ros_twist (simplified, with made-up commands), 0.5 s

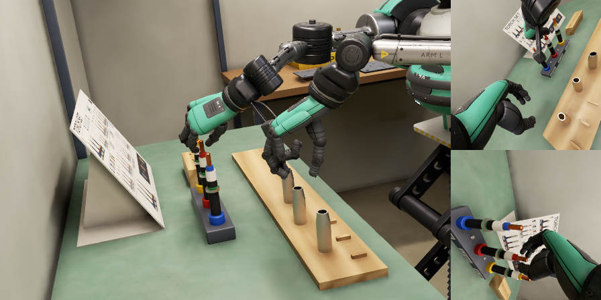R 647 7 164, 11 -70 -71, 99 15 0, 16, tips 15 31 124, 24 62 126, 6 62 126, -10 40 65, -21 40 58. L 523 289 179, 0 1 -100, -87 50 1, 34, tips 15 -22 124, 24 -71 125, 6 -71 125, -10 -40 66, -21 -39 59. Base. Camera 774 1106 519, -15 -93 -32, -97 20 -12

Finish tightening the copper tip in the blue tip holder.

right_twist: {linear: {x: -0.001, y: 0.020, z: 0.085}, angular: {x: 0.00, y: 0.00, z: 0.36}}
right_gripper: {position: 0.015}
right_thumb: {thumb_x: 0.000, thumb_y: 0.000, thumb_z: 0.000}
right_index: {index_x: 0.000, index_y: 0.000, index_z: 0.000}
right_middle: {middle_x: 0.000, middle_y: 0.000, middle_z: 0.000}
right_ring: {ring_x: 0.000, ring_y: 0.000, ring_z: 0.000}
right_little: {little_x: -0.001, little_y: -0.002, little_z: 0.002}
left_twist: {linear: {x: 0.000, y: 0.000, z: 0.000}, angular: {x: 0.00, y: 0.00, z: 0.00}}
left_gripper: {position: 0.034}
left_thumb: {thumb_x: 0.000, thumb_y: 0.000, thumb_z: 0.000}
left_index: {index_x: 0.000, index_y: 0.000, index_z: 0.000}
left_middle: {middle_x: 0.000, middle_y: 0.000, middle_z: 0.000}
left_ring: {ring_x: 0.000, ring_y: 0.000, ring_z: 0.000}
left_little: {little_x: 0.000, little_y: 0.000, little_z: 0.000}
cmd_vel: {linear: {x: 0.000, y: 0.000}, angular: {z: 0.000}}
